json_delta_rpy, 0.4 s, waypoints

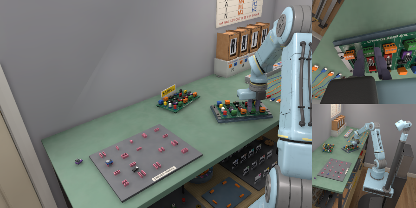R 413 -353 45, -1 1 -100, 53 85 0, 20. Base. Camera -110 469 577, 75 -47 -47, -57 -82 -8

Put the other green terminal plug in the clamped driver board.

{"arm": {"position": {"x": 0.4, "y": 0.9, "z": 1.0}, "grip": 0.41}}
